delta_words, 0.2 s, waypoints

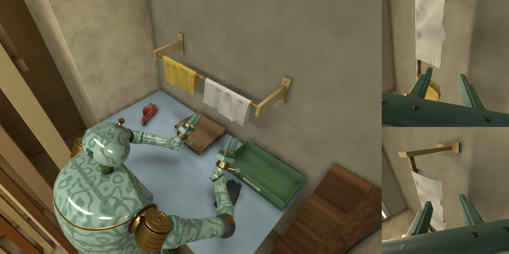R 197 871 781, 40 -67 62, 60 71 37, 51. L 16 871 962, 62 -68 39, 39 70 60, 50. Base. Camera 1158, -2 70 71, 100 2 0

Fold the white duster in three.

R right 8 up 4 away 15 tipaway 8 cw 1 tipleft 4 L right 17 up 4 away 7 tipnear 4 ccw 1 tipright 8 close 1 B500500500
